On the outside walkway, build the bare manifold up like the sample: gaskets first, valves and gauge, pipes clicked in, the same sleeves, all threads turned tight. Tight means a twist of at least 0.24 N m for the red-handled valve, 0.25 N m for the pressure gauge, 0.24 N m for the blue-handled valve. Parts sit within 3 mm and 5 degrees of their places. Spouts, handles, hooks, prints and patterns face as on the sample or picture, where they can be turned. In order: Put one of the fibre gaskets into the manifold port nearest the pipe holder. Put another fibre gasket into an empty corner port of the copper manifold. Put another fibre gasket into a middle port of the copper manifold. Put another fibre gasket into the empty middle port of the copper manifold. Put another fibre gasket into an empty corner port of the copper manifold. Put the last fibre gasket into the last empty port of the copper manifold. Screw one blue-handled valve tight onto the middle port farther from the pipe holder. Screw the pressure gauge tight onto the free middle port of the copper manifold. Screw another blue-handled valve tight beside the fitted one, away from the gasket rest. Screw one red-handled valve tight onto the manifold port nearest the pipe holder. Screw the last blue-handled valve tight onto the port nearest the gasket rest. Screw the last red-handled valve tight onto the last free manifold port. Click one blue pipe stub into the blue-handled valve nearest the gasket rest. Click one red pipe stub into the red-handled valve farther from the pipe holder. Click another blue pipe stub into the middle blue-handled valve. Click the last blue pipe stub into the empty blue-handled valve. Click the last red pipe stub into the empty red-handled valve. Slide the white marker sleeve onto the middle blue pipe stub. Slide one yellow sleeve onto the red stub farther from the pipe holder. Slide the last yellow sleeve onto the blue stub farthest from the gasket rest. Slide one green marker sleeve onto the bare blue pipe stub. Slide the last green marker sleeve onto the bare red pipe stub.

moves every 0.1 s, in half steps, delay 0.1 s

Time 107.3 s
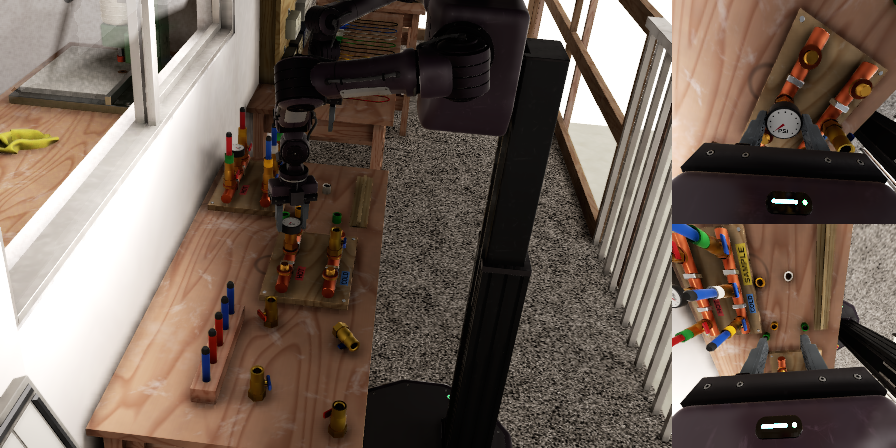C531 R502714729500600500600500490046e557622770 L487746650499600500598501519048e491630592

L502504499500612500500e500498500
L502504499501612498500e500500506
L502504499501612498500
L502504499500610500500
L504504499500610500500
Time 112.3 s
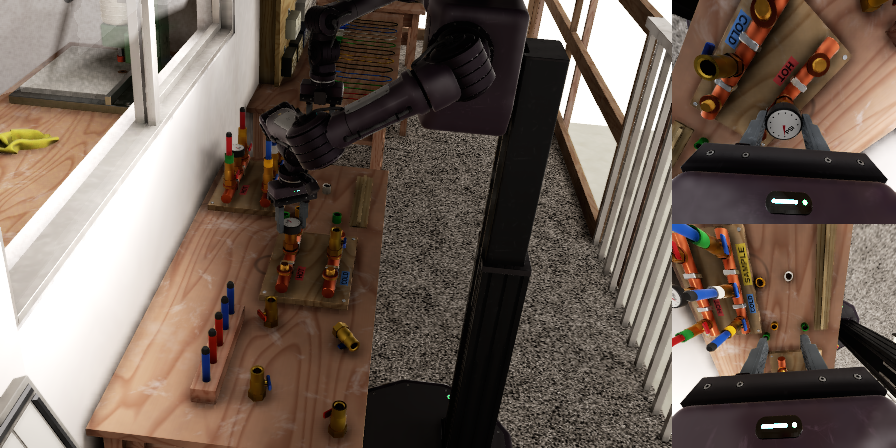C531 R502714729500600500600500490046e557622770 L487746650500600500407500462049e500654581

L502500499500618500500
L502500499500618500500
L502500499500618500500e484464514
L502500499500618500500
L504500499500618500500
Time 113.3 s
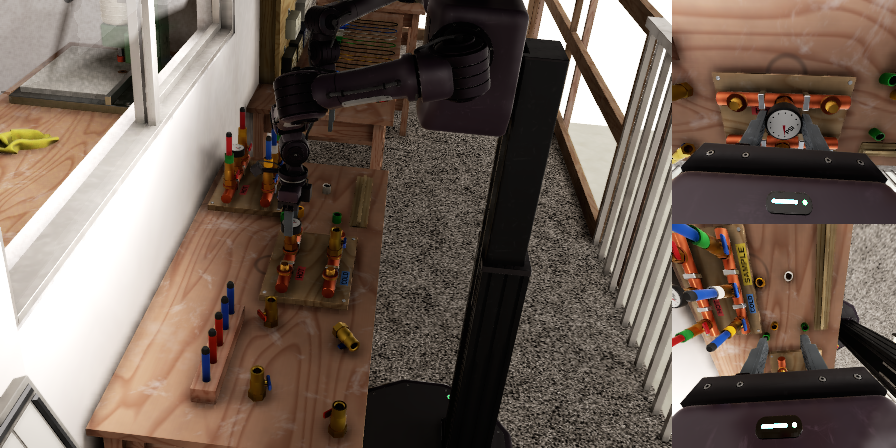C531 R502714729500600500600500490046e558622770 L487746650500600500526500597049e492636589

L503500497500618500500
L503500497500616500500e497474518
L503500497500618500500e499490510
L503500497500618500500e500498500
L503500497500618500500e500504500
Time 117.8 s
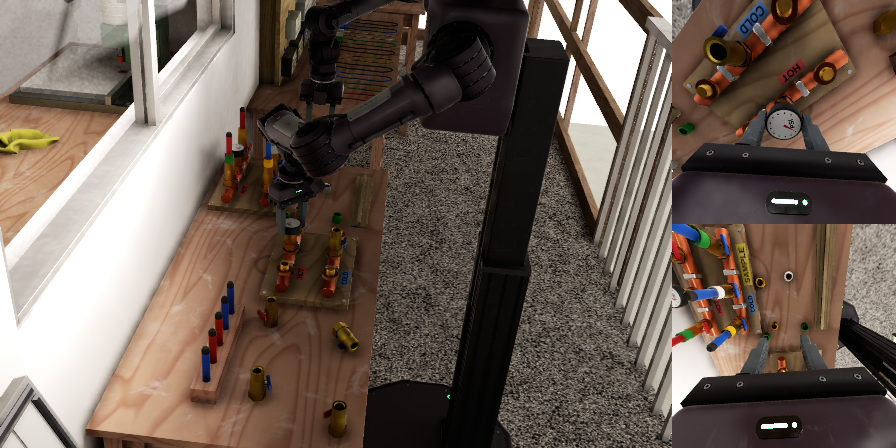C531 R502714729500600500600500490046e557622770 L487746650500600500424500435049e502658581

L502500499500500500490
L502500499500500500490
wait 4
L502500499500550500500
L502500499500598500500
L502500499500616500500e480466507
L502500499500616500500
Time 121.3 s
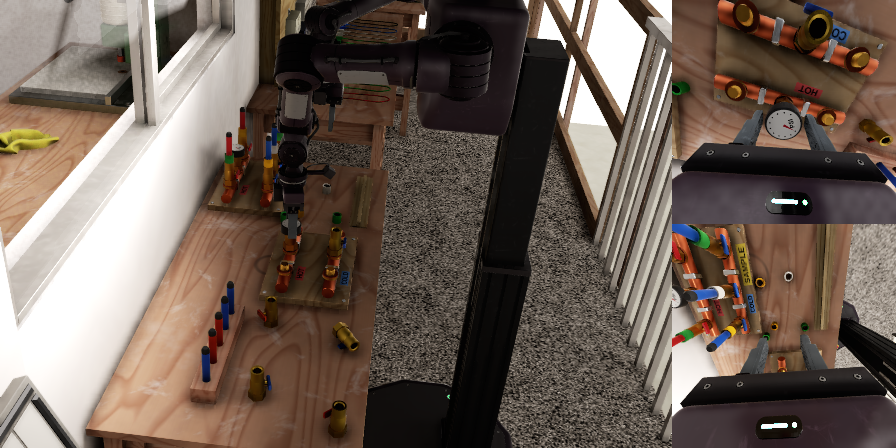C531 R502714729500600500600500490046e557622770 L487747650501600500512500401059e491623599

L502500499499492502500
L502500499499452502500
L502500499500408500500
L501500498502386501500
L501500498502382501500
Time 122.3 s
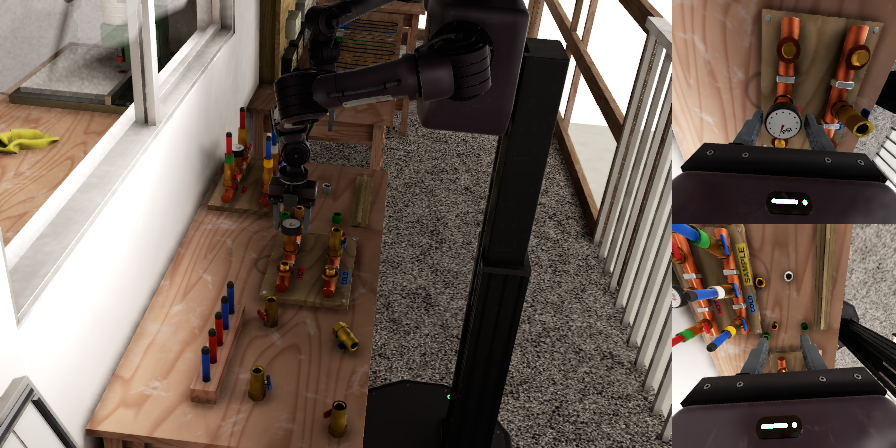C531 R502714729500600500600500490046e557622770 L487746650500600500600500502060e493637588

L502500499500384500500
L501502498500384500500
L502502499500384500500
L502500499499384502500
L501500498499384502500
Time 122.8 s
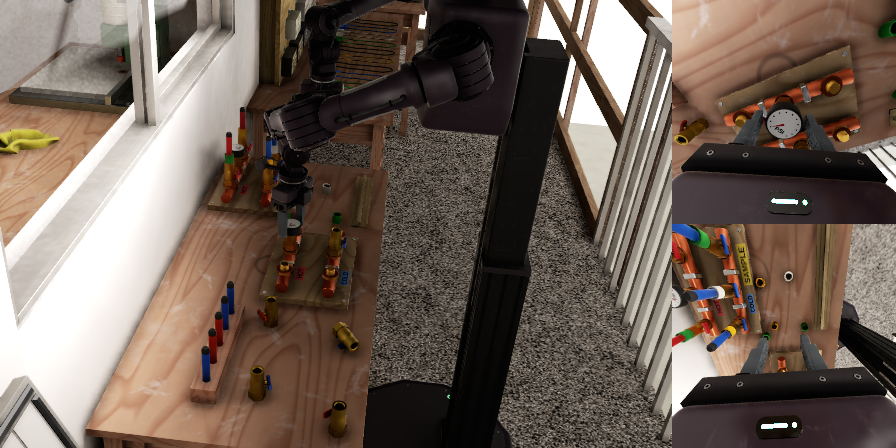C531 R502714729500600500600500490046e557622770 L487747650500600500544500590060e497647583

L502500499500384500500
L502500499500384500500
L502500499500384500500
L502502499500384500500e509516498
L502502499500384500500e502506501
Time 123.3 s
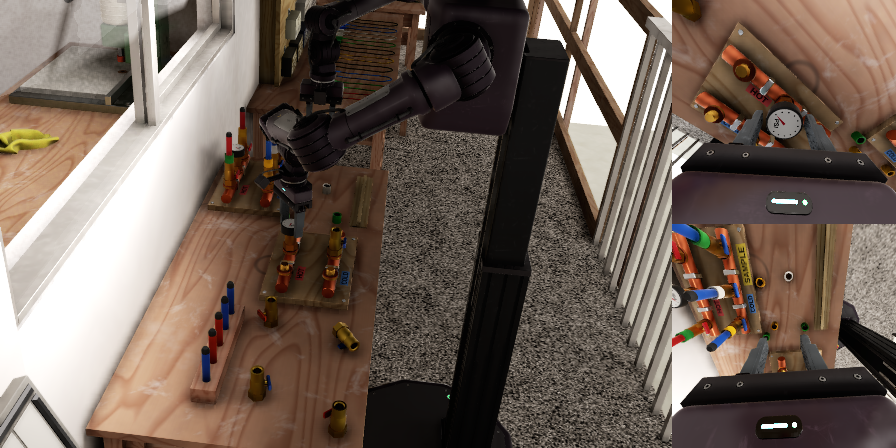C531 R502714729500600500600500490046e557622770 L487746650500600500440500580060e501656581

L500500500500384500500e499500502
L501500498500384500500e502502501
L502500499500384500500e500500500
L502500499500384500500e500502500
L501500498500392500460e502502501
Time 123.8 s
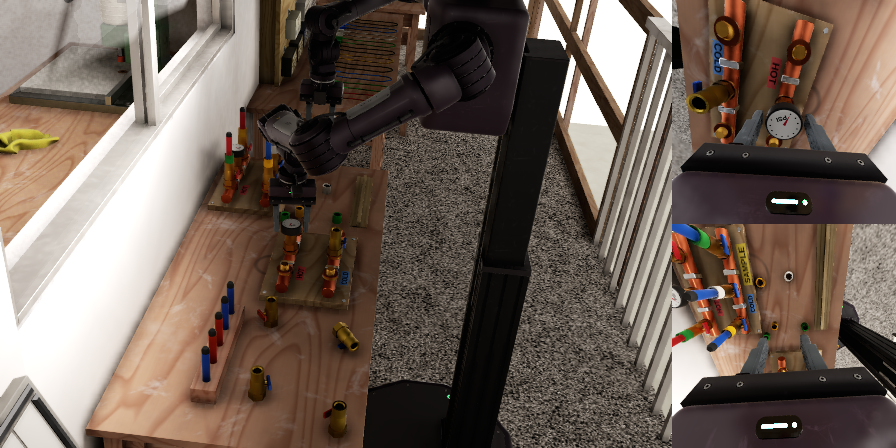C531 R502714729500600500600500490046e557622770 L487747650500600500402500482060e502657581

L502500499500432500460
L502500499500476500460
hold
L502500499500500500460
L502500499500500500490
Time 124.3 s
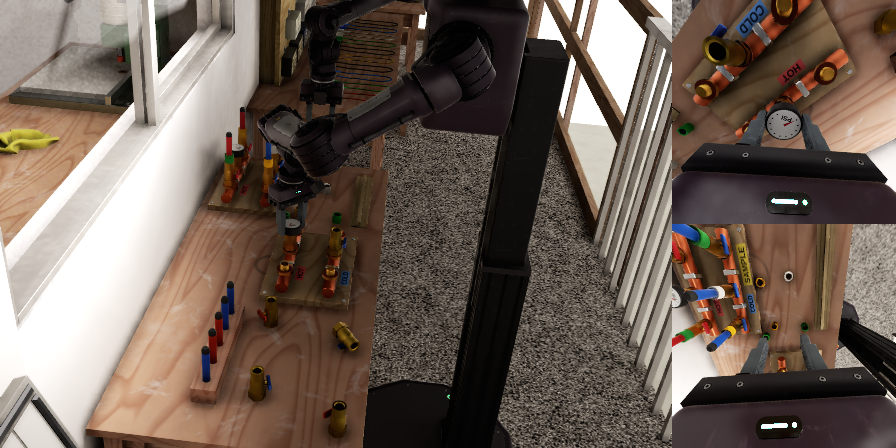C531 R502714729500600500600500490046e557622770 L487747650500600500424500435048e502658581

L502500499500508500490
L502500499500546500490
L502500499500588500500
L502500499500606500500
L502500499500608500500e480468507
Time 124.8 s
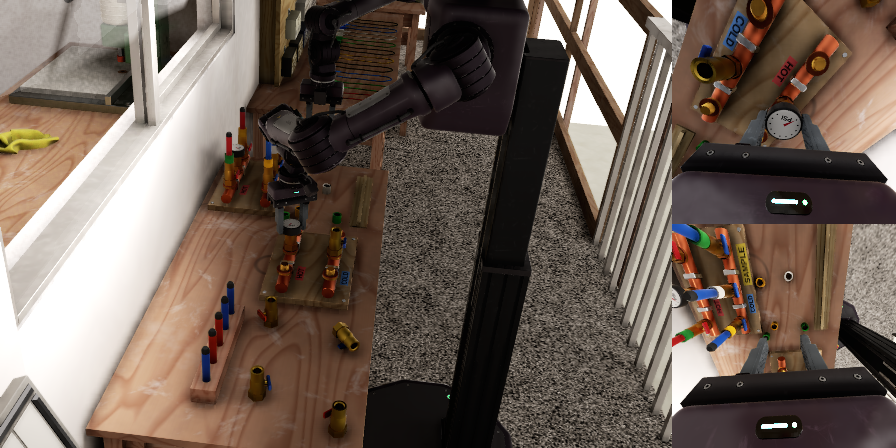C531 R502714729500600500600500490046e557622770 L487747650500600500406500465048e501655581

L502500499500608500500
L502500499500610500500
L502500499500610500500
L502500499500610500500
L502500499500610500500e485464517
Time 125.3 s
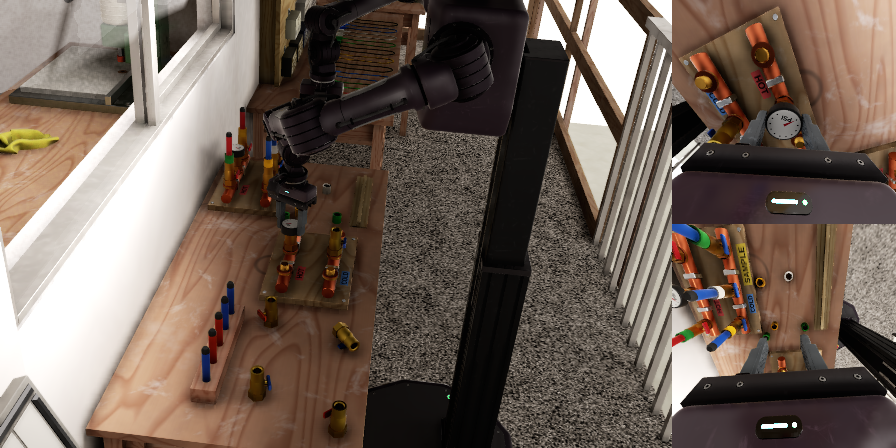C531 R502714729500600500600500490046e557622770 L487747650500600500422500562048e496648583

L502500499500608500500
L504500499500608500500
L504500499500608500500
L504500499500610500500
L502500499500610500500e491462527
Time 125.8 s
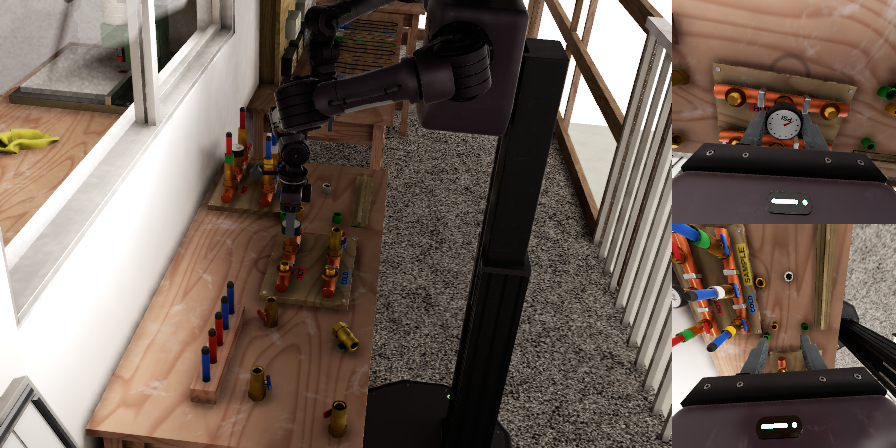C531 R502714729500600500600500490046e557622770 L487747650500600500513500599048e493638588

L503500497500608500500
L503500497500608500500
L503500497500610500500e498484508
L503500497500610500500e500500500
L503500497500608500500e501504498
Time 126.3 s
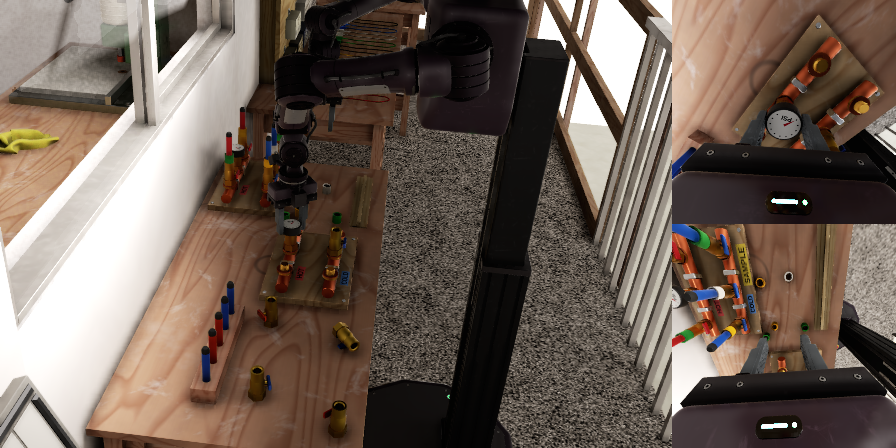C531 R502714729500600500600500490046e557622770 L487747650500600500592500539048e491630593

L503500497500608500500e501502498
L503500497500610500500e500498500
L503500497500610500500e499496502
L503500497500608500500
L503500497500606500500
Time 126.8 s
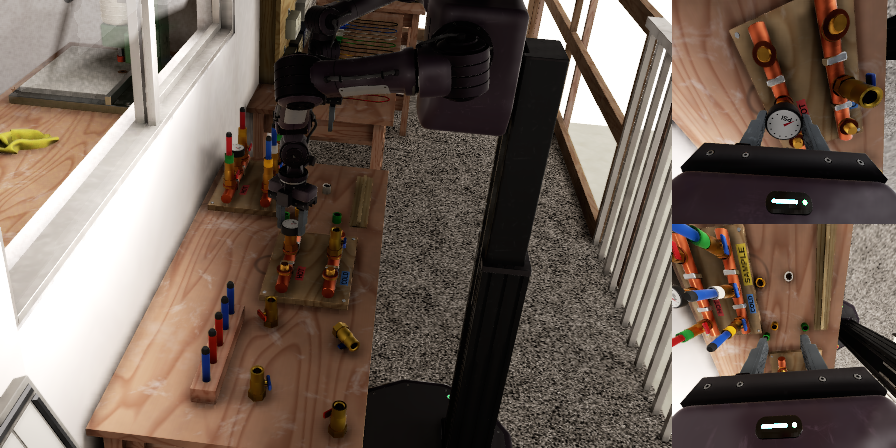C531 R502714729500600500600500490046e557622770 L487747650500600500581500441048e491630593

L502500499500590500500
L501500498500570500500
L501500498500548500500
L501500498499530502500
L501500498499516502500
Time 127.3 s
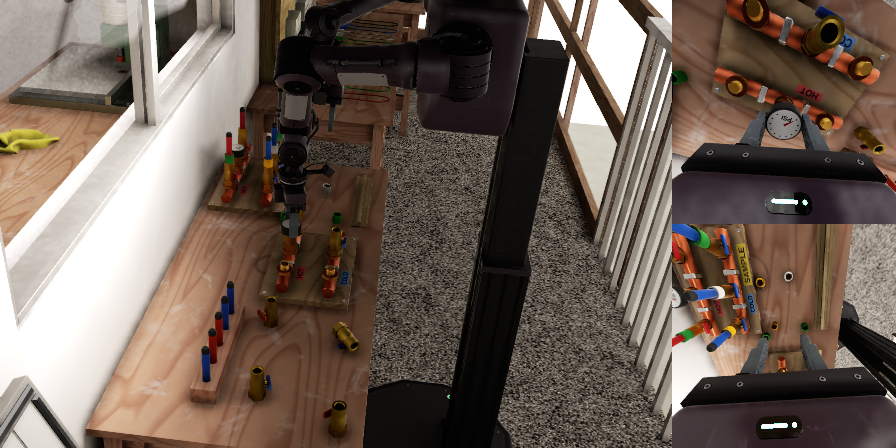C531 R502714729500600500600500490046e557622770 L487747650501600500519500402048e491623598

L502500499500508500500
hold
hold
L502500499500504500514
hold
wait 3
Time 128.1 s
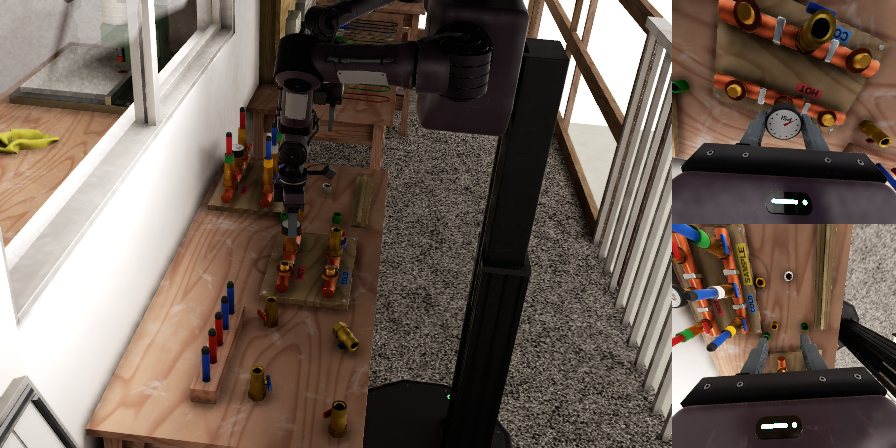C531 R502714729500600500600500490046e557622770 L487747650500600500514500401048e491623599

hold
hold
hold
L501472496500484500500
L502448494500464500500
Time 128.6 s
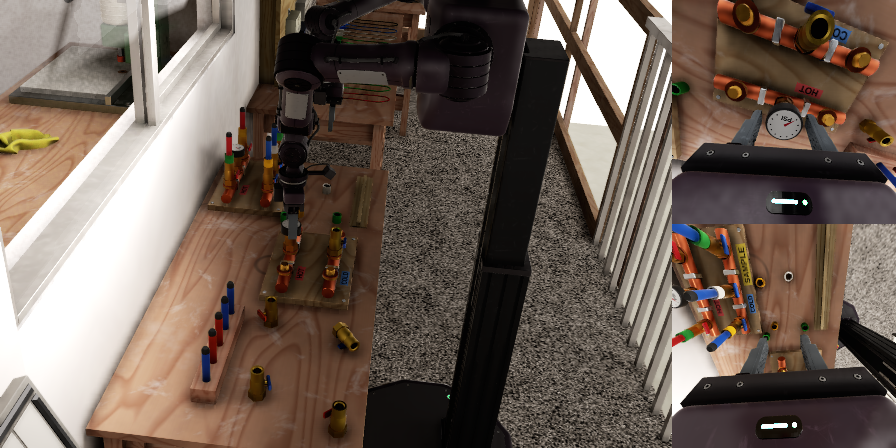C531 R502714729500600500600500490046e557622770 L488746650500600500513500401062e491623599

L507448488500434500500
L513462476500406500500
L518470463500394500500
L523474454500392500500
L527480445500392500500
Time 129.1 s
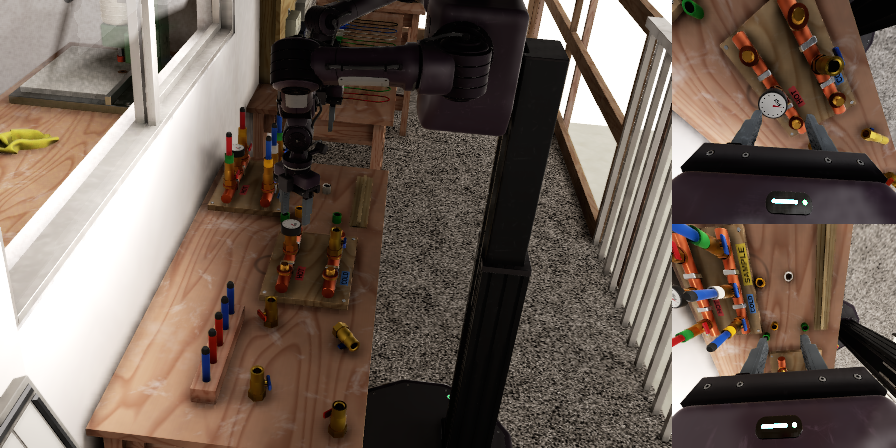C531 R502714729500600500600500490046e557622770 L490734644500600500579500438062e490620587

L534484437500392500500
L538486427500392500500
L540490420500392500500
L541496416500392500500
L544500412500392500484
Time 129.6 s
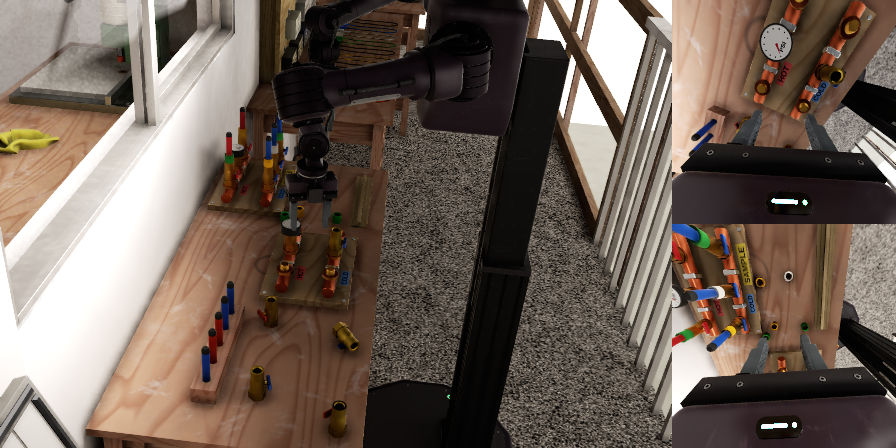C531 R502714729500600500600500490046e558622770 L499730625500600500594500535062e493625563

L547504409498392499500e545510411
L548508407499392498500e555506411
L550512408498392493500e563504413
L552516408497394489500
L550520414499396479500
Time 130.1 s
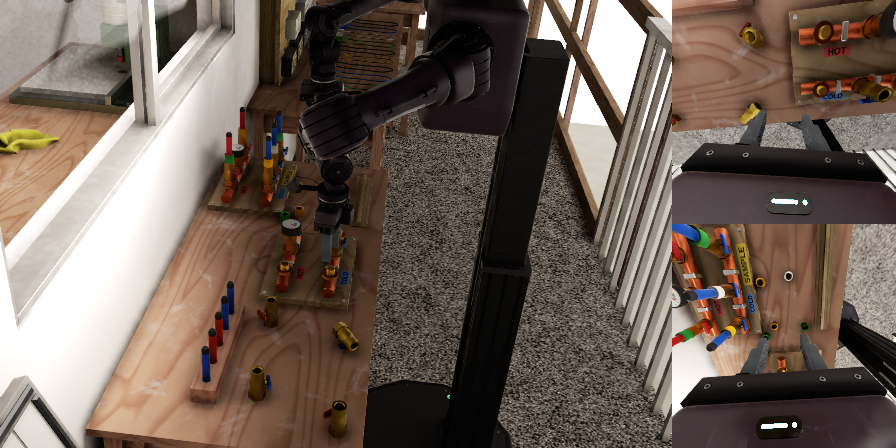C531 R502714728500600500600500490046e557622770 L512732601503600500519500598046e507627538

L551524418504398468500
L546526428512400464500
L542528437520402464500
L537530446527402468500
L531534453534402474500
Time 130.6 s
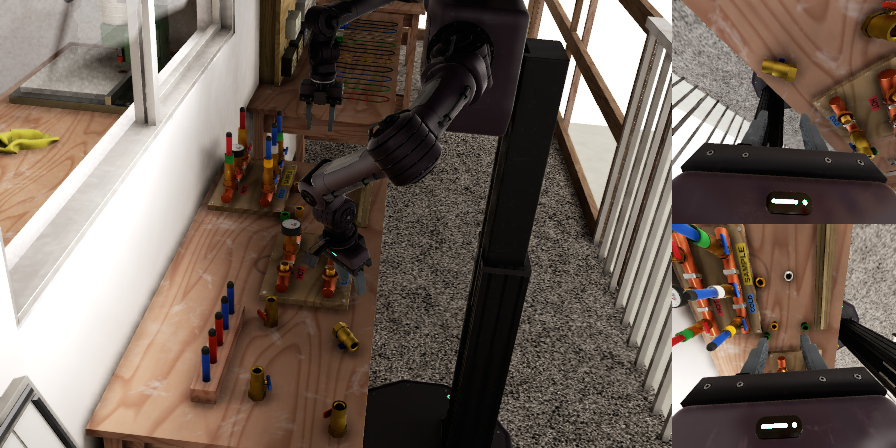C531 R502714728500600500600500490046e557622770 L524739581525594525430500571046e535626517

L524538459538402481500
L514540464539404488500
L505540472530414496500
L499538479522424502500
L498538485517428505500
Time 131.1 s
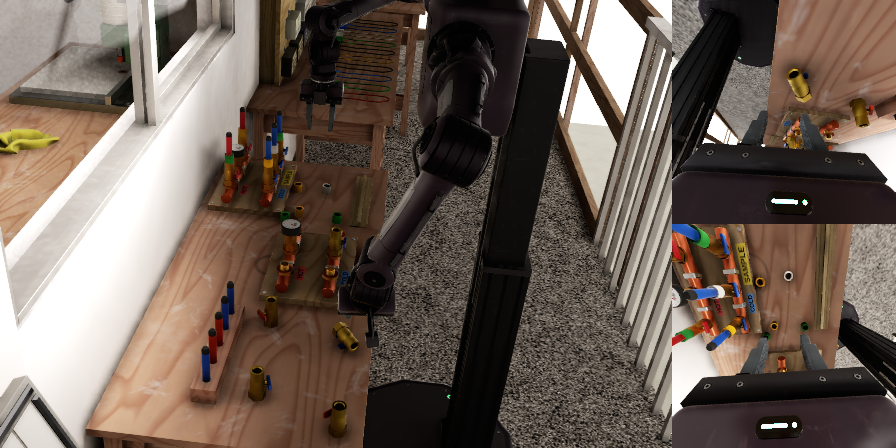C531 R502714728500600500600500490046e557622770 L528749571495577564400501491046e553623511

L497538489513432506500
L495536495507440504500e491556512
L496522499503462503500e500540508
Le503516503
hold
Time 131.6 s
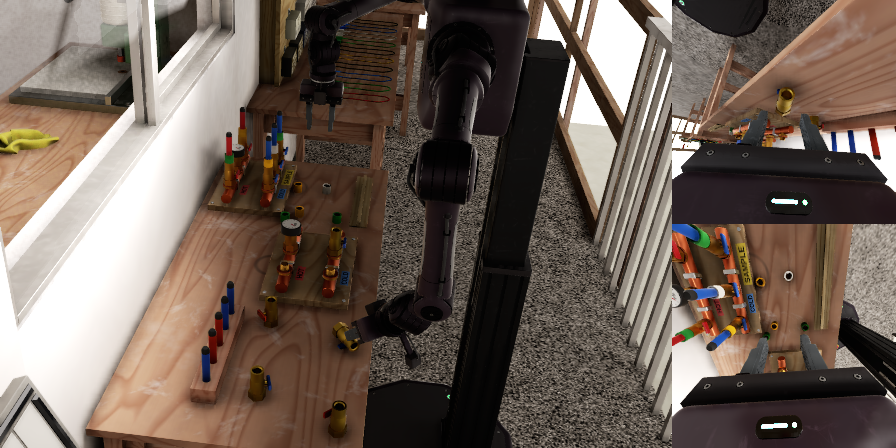C531 R502714728500600500600500490046e557622770 L527757568462571559417501445046e551633513

hold
hold
hold
L503502505
hold
L503500503
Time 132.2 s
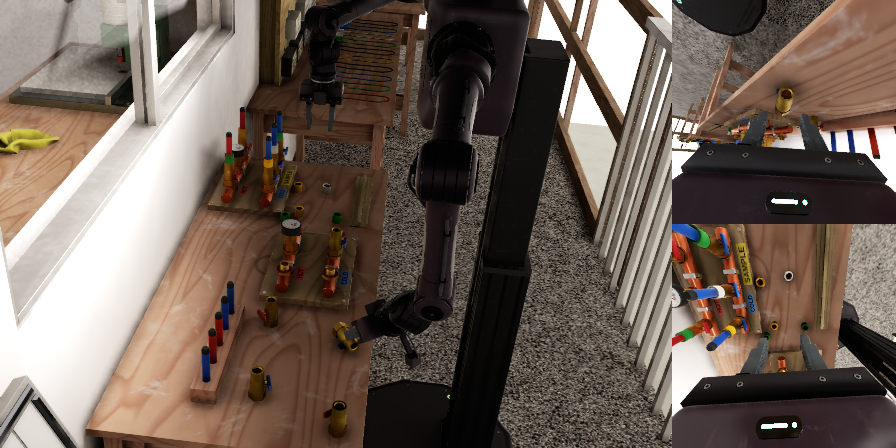C531 R502714728500600500600500490046e557622770 L527757568462571559416501445046e551633513

hold
hold
L502504501
L497522505
L491542512499502502500
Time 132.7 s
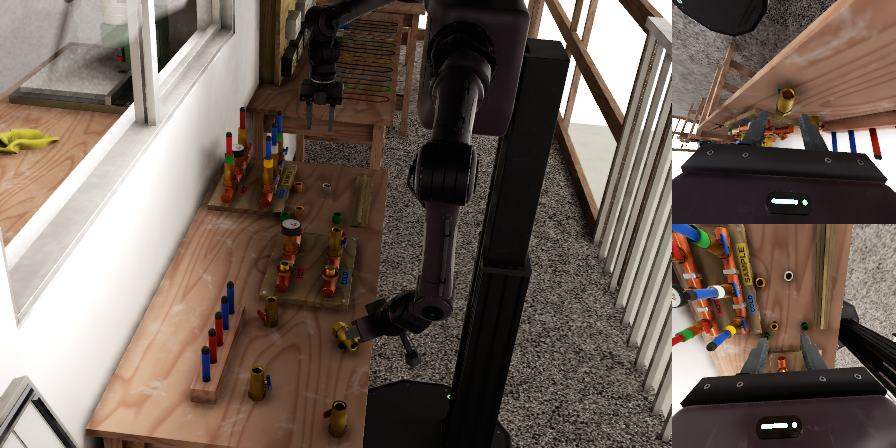C531 R502714728500600500600500490046e557622770 L527758569462571559416501445046e551634513

L491546512499504502500
L493540511500504500500
L495532509
L496524507500502500500
L499514504
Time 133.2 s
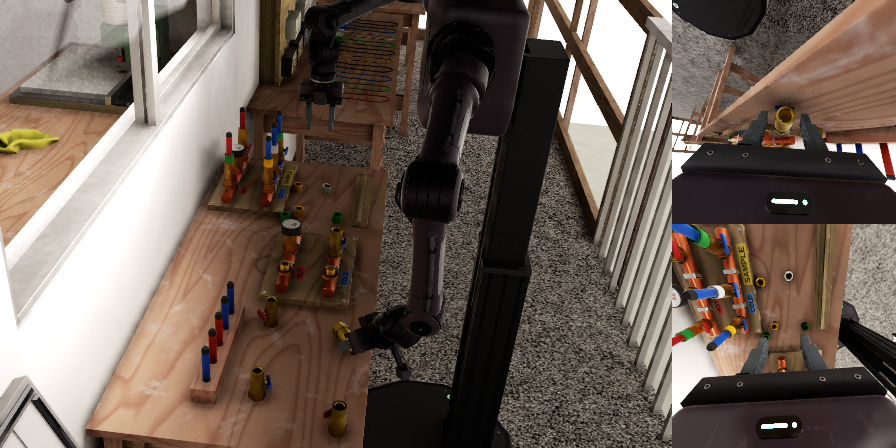C531 R502714728500600500600500490046e557622770 L525768572463571560415500447046e547644518

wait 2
L502500501500500500460
L502500501500500500460
L500500500500500500460
hold
L502500501500500500460
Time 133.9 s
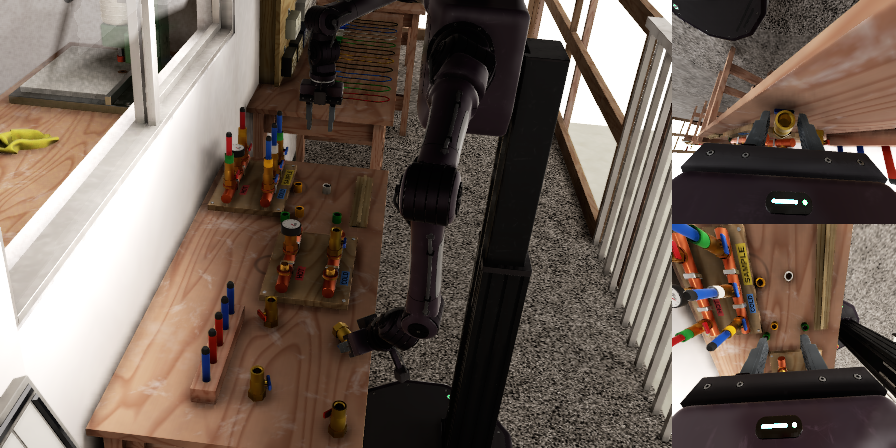C531 R502714728500600500600500490046e557622770 L524769572463571561415500448032e547646518

hold
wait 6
L503500497
hold
hold
hold
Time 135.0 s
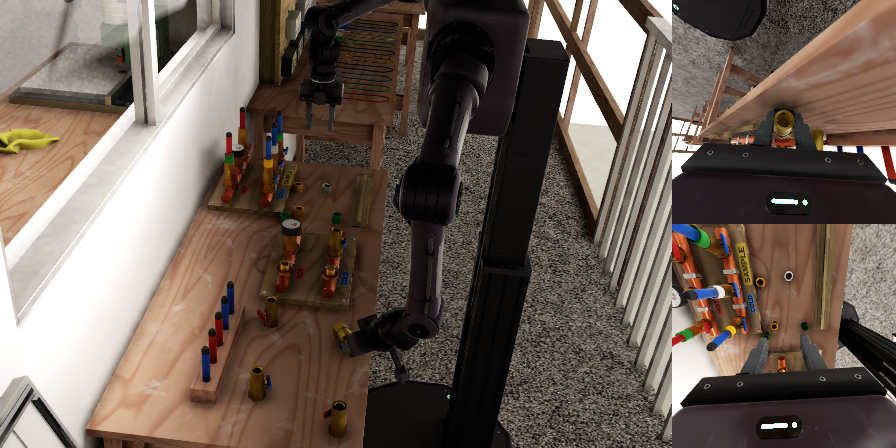C531 R502714728500600500600500490046e557622770 L525769572463571561415500448026e547645518

L500470500496500499500
L497446503491500495500
L491454512473500485500
L488476522454500471500
L487488525445500465500
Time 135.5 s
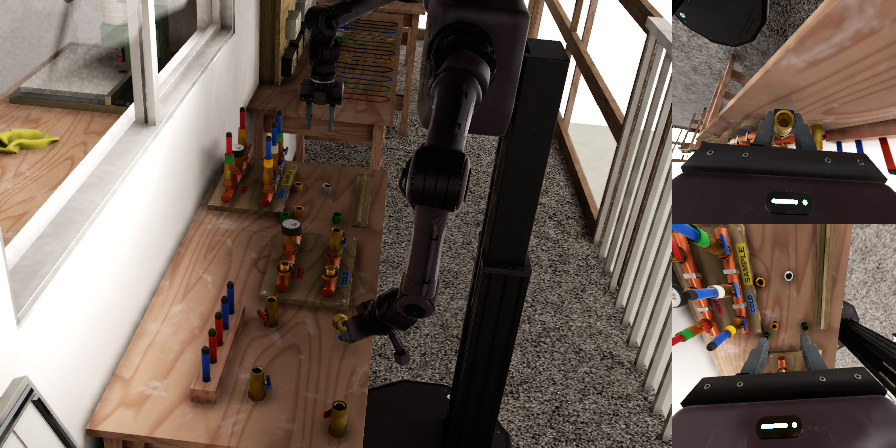C531 R502714728500600500600500490046e557622770 L524762573468579553415500447026e549635514

L488494522443502464500
L488498522445502467500e420532535
L487498519445500467500e379544565
L483496516444500468500e358550597
L481494516444502468500e365558625
